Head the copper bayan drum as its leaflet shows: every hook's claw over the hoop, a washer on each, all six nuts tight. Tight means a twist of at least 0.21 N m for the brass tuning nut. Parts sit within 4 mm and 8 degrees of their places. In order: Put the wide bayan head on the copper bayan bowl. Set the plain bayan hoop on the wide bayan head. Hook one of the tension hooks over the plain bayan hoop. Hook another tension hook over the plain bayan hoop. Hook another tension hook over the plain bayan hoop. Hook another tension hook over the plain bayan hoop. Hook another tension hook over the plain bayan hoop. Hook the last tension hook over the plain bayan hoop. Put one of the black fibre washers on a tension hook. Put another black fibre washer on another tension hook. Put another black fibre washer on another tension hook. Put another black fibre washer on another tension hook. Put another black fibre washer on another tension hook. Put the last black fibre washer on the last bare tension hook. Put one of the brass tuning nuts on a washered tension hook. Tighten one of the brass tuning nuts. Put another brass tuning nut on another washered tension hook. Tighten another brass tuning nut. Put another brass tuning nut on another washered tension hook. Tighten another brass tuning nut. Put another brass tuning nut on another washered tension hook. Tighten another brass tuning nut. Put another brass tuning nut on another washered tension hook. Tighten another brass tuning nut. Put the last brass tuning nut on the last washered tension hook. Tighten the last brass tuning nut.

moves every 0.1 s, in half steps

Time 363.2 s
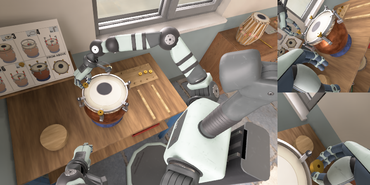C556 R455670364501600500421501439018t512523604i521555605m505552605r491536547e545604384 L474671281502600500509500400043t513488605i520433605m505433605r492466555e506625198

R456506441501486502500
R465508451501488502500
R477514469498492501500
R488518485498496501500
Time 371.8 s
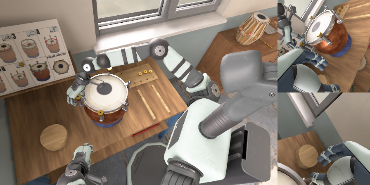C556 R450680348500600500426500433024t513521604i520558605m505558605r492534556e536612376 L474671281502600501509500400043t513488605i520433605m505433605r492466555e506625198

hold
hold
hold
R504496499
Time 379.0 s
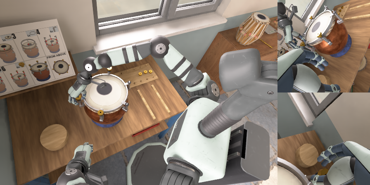C556 R453681350499600500426500433026t511519605i520558605m505558605r492534556e537611377 L474671281502600501509500400043t513488605i520433605m505433605r492466555e506625198

R496498547
R451502566t501501500
R446504539
R469504493
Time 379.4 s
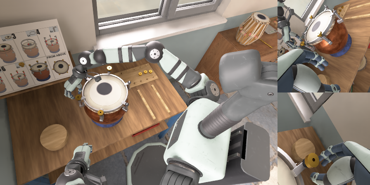C556 R444681357500600500426500432025t513521604i520558605m505558605r492534556e534618377 L473672281502600500509500400043t513488605i520433605m505433605r492466555e506625198

R513498453
R549494442
R561494465e528464522
R550496495t513504501i500502500m500502500
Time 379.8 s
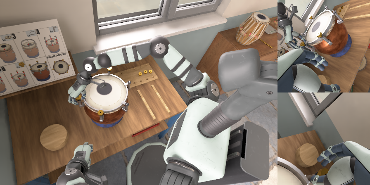C556 R453681350500600500426500432026t511519605i520558605m505558605r492534556e537611377 L474671281502600501509500400043t513488605i520433605m505433605r492466555e506625198

R497498544t505499500i500505500m500505500
R451502566499498498500t501496500i500505500m500505500
R447504543499490498500t499496500m500501499
R471502499500478500500
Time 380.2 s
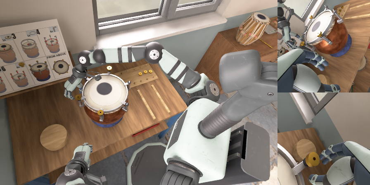C556 R445681358501600500430500428035t513516605i520563605m505563605r492534556e533619377 L473672281502600500509500400043t513488605i520433605m505433605r492466555e506625198

R504496476501468502500
R525494477501464502500
R527496485500464500500
R519500493500468500500
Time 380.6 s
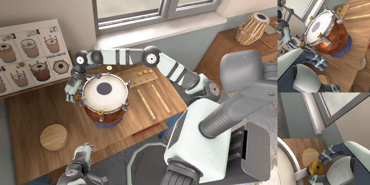C556 R448681353500600501451501413035t513516605i520563605m506563605r492534556e531623375 L474671281502600501509500400043t513488605i520433605m505433605r492466555e506625198

R510502499498480501500
hold
hold
hold
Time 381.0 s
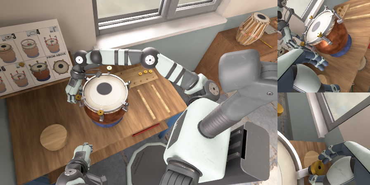C556 R448681353500600500457500410035t513516605i520563605m506563605r492534556e530625374 L474671281502600500509500400043t513488605i520433605m505433605r492466555e506625198

R506494500t500501500i500499500m500499500
R507494502t500506499i500498500m500498500r500500499
Rt501516497i499493499m499494499r500500498
Rt500503500i500497500m500498500r500501500
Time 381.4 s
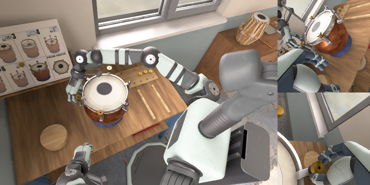C556 R449680354500600500456500410025t513522604i519559605m505560605r492534555e530624375 L474671281502600500509500400043t513488605i520433605m505433605r492466555e506625198

Rt500498500i500495500m500496500r500500501
Ri501496501m500496501r500500501
hold
Ri500495500m500495500
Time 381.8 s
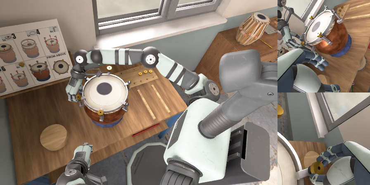C556 R449680353500600500456500410025t513518604i520555606m505556605r492534556e530624375 L474671281502600501509500400043t513488605i520433605m505433605r492466555e506625198

Ri500493500m500495500
Ri500498500m500495500
Rt500509499i499494498m500496498r500500499
Rt501521494i498489495m499491495r500500497
Rt503531489i497484493m499487493
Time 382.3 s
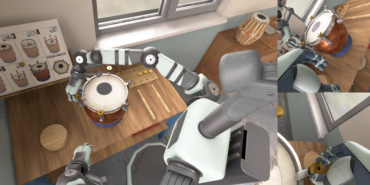C556 R449680353500600500457500410020t513520604i521552606m505553605r492534555e530624375 L474671281502600501509500400043t513488605i520433605m505433605r492466555e506625198

Rt503529489
R505498503i497483494m500485493r500500498
R505498503500502500500t502528489r500500498
R505498503500510500500r500500498
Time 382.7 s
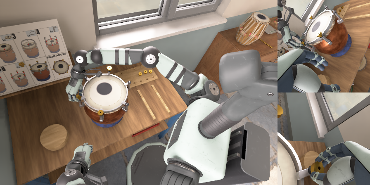C556 R449680353500600500455500411018t513522604i522551606m506553605r492534551e531624375 L474671281502600500509500400043t513488605i520433605m505433605r492466555e506625198

R505498503500522500500r500500498
R507498502502530499500
R505498503502532499500i495485494r500500498
R505500503500530500500
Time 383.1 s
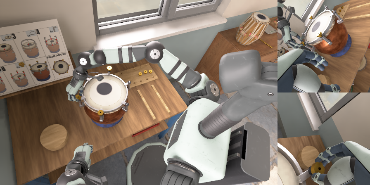C556 R449680353500600500438500422018t510522604i522550605m507554605r492534549e534618376 L474671281502600501509500400043t513488605i520433605m505433605r492466555e506625198

R503498503500528500500t507528489r500501498
R503498503500526500500
R503498505501522502500
R503498505501520502500
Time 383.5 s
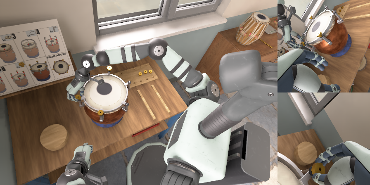C556 R449680353499600500425500433018t509522604i521550605m507555605r492535548e536614377 L474671281502600501509500400043t513488605i520433605m505433605r492466555e506625198

R502498506500518500500t510528489m497482492r500501499
R502498506500514500500
R502500506500510500500
R502500506500508500500
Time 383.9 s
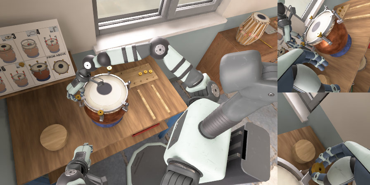C556 R449680353500600500420500440018t512522604i521550605m503553605r492536547e537612377 L474671281502600501509500400043t513488605i520433605m505433605r492466555e506625198

R503498505502508499500
R503498505502506499500m502485493
R503498503500508500500
R503498503500512500500
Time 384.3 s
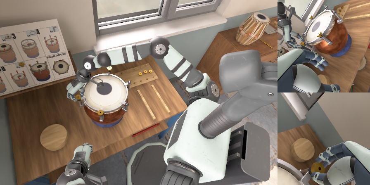C556 R449680353500600500417500444018t512522604i521551606m504553605r492536547e537611377 L474671281502600500509500400043t513488605i520433605m505433605r492466555e506625198

R505500503500516500500
R505500503501516502500i496484493m500484492
R503500503500516500500
R503498503500514500500
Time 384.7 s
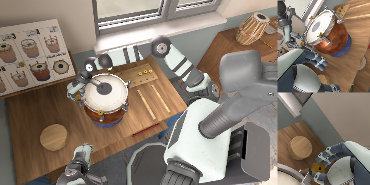C556 R449680353500600500412500453017t510522604i523550605m504554605r492536547e538610377 L474671281502600501509500400043t513488605i520433605m505433605r492466555e506625198

R503498503500510500500t509528488
R503498503500508500500
R503498503502506499500
R503498503502506499500
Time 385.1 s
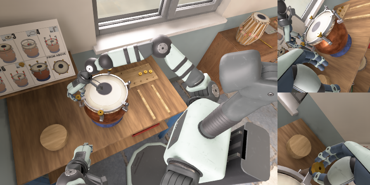C556 R449680353500600501410500457016t510523603i523550605m503554605r492536547e538609376 L474671281502600500509500400043t513488605i520433605m505433605r492467555e506625198

R503498503500506500500t511528489i494484493
R503498503500508500500
R503498503500508500500
R503498503500506500500e497506503
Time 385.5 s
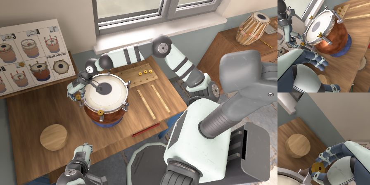C556 R449680353500600500408500461017t512522604i521551605m503554605r492536547e538609376 L474671281502600501509500400043t513488605i520433605m505433605r492466555e506625198

R503498503500506500500
R503500505501508502500
R503498503501508502500
R503498503500508500500
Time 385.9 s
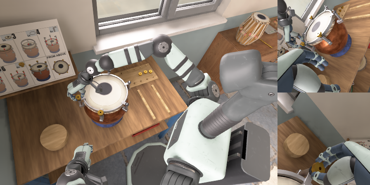C556 R449680353500600500406500465017t512522604i521551605m503554605r492536547e538609377 L474671281502600500509500400043t513488605i520433605m505433605r492466555e506625198

R503500505500508500500
R503500505500506500500
R503498505500506500500
R503500503500508500500
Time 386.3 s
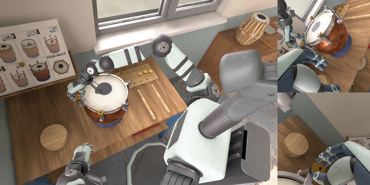C556 R449680353500600500405500468017t512522604i521551605m503554605r492536547e539608376 L474671281502600501509500400043t513488605i520433605m505433605r492466555e506625198

R503500503502508499500
R503498505502508499500
R503500505500508500500
R503500505500508500500
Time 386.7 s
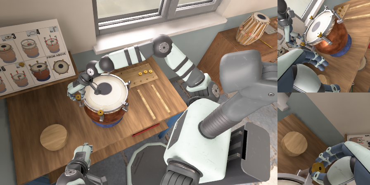C556 R449680353500600500404500472017t512522604i521551605m503554605r492536547e538608376 L474671281502600501509500400043t513488605i520433605m505433605r492467555e506625198

R503498505500508500500
hold
R503500505500508500500
R503500505500508500500
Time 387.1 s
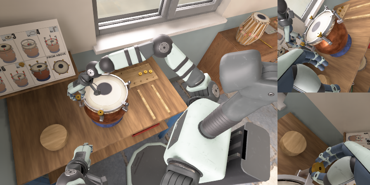C556 R449680353500600500403500476017t512522604i521551605m503554605r492536547e538608375 L474671281502600500509500400043t513488605i520433605m505433605r492466555e506625198

R503498505502508499500
R503500505502508499500
R503500505500508500500
R503498505500508500500
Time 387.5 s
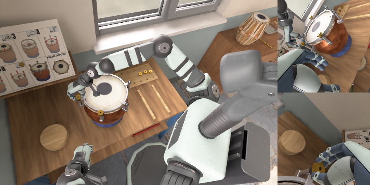C556 R449680353500600500402500480017t512522604i521551605m503554605r492536547e538607375 L474671281502600501509500400043t513488605i520433605m505433605r492466555e506625198

R502498501500500500500
hold
hold
hold
hold
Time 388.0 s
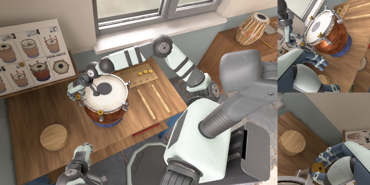C556 R449680353500600500402500479018t512522604i521551605m503554605r492536547e538607374 L474671281502600500509500400043t513488605i520433605m505433605r492466555e506625198

Rt507523491i497486494m501485493
Rt503509498i498495498m501494498
Rt500499500i500501500m500501500
hold
Rt501500500i500501500m500501500
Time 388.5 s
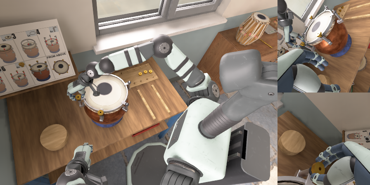C556 R449680353500600500402500479022t512520604i522553606m503556606r492536547e538607374 L474671281502600500509500400043t513488605i520433605m505433605r492466555e506625198

Rt501500500
Rt501498500i499502500m500502500
R504500501t501495500i500507500m500506500r500499502
Rt501492500i500513499m501510499r500499504
Rt500495500i498511499m502507499r500498506
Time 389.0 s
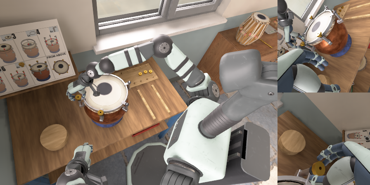C556 R449680353500600500402500479035t513514604i522562605m503563605r492535550e538607374 L474671281502600500509500400043t513488605i520433605m505433605r492466555e506625198

Rt500499500i498505499m502503499r500499505
Ri499500500m501500500r500499504
R502496501t500501500i500499500m501500500r500500503
R504480501
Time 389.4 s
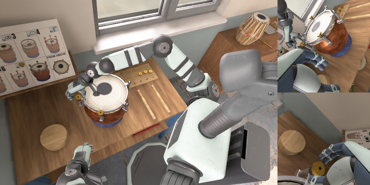C556 R449680353500600500402500479037t513514604i520564605m505564605r492534555e538607374 L474671281502600500509500400043t513488605i520433605m505433605r492466555e506625198

R507462504
R524458523500504500500
R545464544500508500500
R566478570500512500500
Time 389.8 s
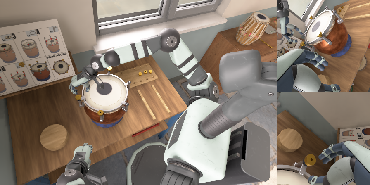C556 R455672360500600501401500483038t513514604i520564605m506564605r492534555e544601377 L474671281502600501509500400043t513488605i520433605m505433605r492466555e506625198

R580488587500516500500
R589494595500518500500
R589494597500518500500
R589494595500516500500e582492559
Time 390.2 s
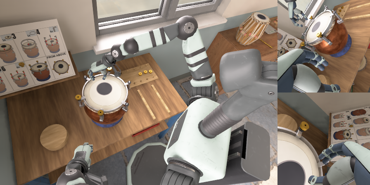C556 R473671380500600500400500497038t513514604i520564605m506564605r492534555e561595391 L474671281502600500509500400043t513488605i520433605m505433605r492466555e506625198

R589494595500516500500e585500556
R591496596500518500500e587504550
R591502596499520498500e586510544
R589512595500518500500
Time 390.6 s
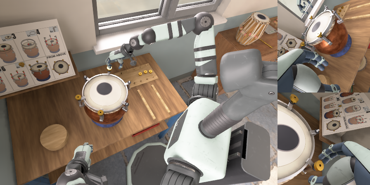C556 R493671401500600500401500510038t513514604i520564605m506564605r492534555e581596402 L474671281502600501509500400043t513488605i520433605m505433605r492466555e506625198

R586526593500518500500
R583542588500520500500
R578556585502520499500
R572572578501520498500
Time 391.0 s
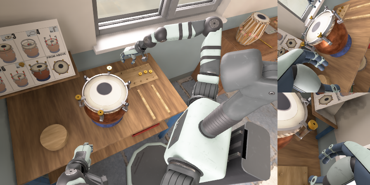C556 R510681420499600500403499525038t513514604i520564605m506564605r492534555e597604411 L474671281502600500509500400043t513488605i520433605m505433605r492466555e506625198

R566582572499518498500
R563590566500518500500
R560592563501518502500
R560596563500518500500e533570524
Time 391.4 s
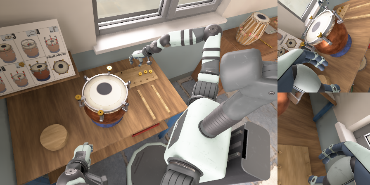C556 R523702435500600500407500538038t513514604i520564605m506564605r492534555e607617417 L474671281502600500509500400043t513488605i520433605m505433605r492466555e506625198

R558596564500518500500
R557592560500518500500
R554588556502518499500
R548578550502514501500
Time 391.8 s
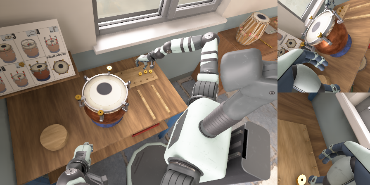C556 R535722448500600500413500550038t513514604i520564605m506564605r492534555e612630420 L474671282502600500509500400043t513488605i520433605m505433605r492466555e506625198

R542570541501512502500
R528564530500510500500
R517558516
R505546505
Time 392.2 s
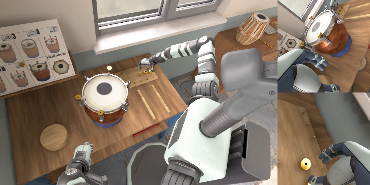C556 R541736454500600500416500554038t513514604i520564605m506564605r492534555e610638422 L474671282502600500509500400043t513488605i520433605m505433605r492466555e506625198

R502534499
R501518498
hold
hold
hold
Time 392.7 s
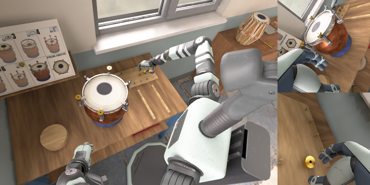C556 R541739454500600500416500554038t513514604i520564605m506564605r492534555e606639423 L474671282502600500509500400043t513488605i520433605m505433605r492466555e506625198

hold
R499498498
R497498497
hold
hold
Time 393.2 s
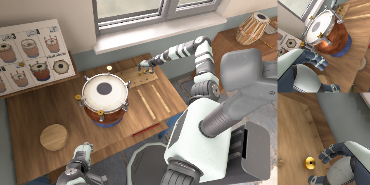C556 R540739454500600500416500554038t513514604i520564605m506564605r492534555e606639423 L474671282502600500509500400043t513488605i520433605m505433605r492466555e506625198

hold
R495504497500506500500
R489510497500512500500
R486518493500514500500
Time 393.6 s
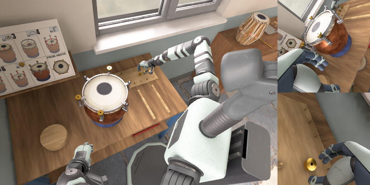C556 R539741454500600500418500558038t513514604i520564605m506564605r492534555e603639423 L474671282502600500509500400043t513488605i520433605m505433605r492466555e506625198

R484522494501514502500
R491522496
R498520499500504500500
R499510498
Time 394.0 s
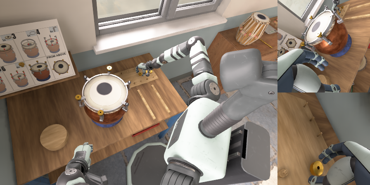C556 R536746453500600500422500563038t513514604i520564605m506564605r492534555e597641423 L474671282502600500509500400043t513488605i520433605m505433605r492466555e506625198

hold
hold
Rt500501500i500499500m500499500
R502500499t500505500i500496500m500496500
hold
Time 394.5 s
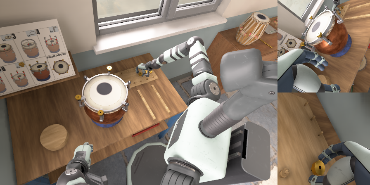C556 R536746453500600500422500563033t513517604i520562605m506562605r492534555e596641423 L474671281502600500509500400043t513488605i520433605m505433605r492466555e506625198

Ri500496500m500496500
Rt500504500i500496500m500496500
Ri500496500m500496500
Rt500503500m500496500
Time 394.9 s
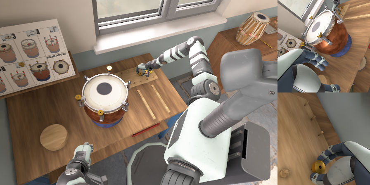C556 R536746453500600500422500563025t513520604i520558605m505557605r492534555e596641423 L474671281502600500509500400043t513488605i520433605m505433605r492466555e506625198

Rt500504500i500496500m500496500
Rt500499500m500496500
Rt500501500i500501500m499500500
Rt500507498i499499499m500498499r500500499
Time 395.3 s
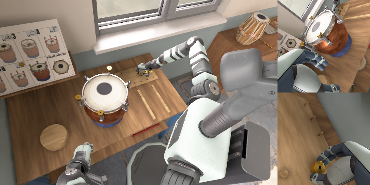C556 R536746453500600500422500563024t513520605i520556605m505556605r492534555e596641423 L474671282502600500509500400043t513488605i520433605m505433605r492466555e506625198

Rt501515496i499496499m500496498r500500497
Rt501518495i499493498m500493497
Rt501515496i499492498
Rt501515496i499491498m500492497r500500498
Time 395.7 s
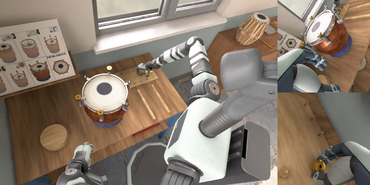C556 R536746453500600500422500563020t513524604i520557605m505555605r492534552e596641423 L474671282502600500509500400043t513488605i520433605m505433605r492466555e506625198

Rr500500498
Rr500500498
R501494498r500500498
R501480498
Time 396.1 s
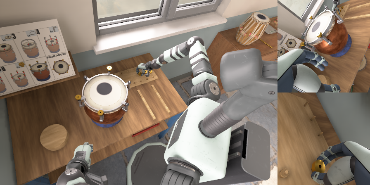C556 R536746453500600500422500563020t512523604i520556605m506555605r492534550e596641423 L474671282502600500509500400043t513488605i520433605m505433605r492466555e506625198

R501466498t502515496r500500498
R500452492e534486497
R498442484
R493438473500502500500r500501499
